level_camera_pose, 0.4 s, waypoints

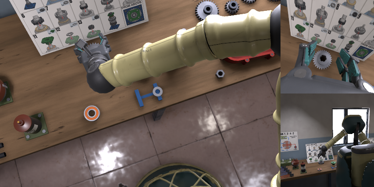R -168 961 355, -27 71 65, 92 -1 39, 71. Base. Camera 1822, 0 98 20, 100 0 0
R458740339473571565592499539071 B500500500

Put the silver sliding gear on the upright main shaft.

R457755341
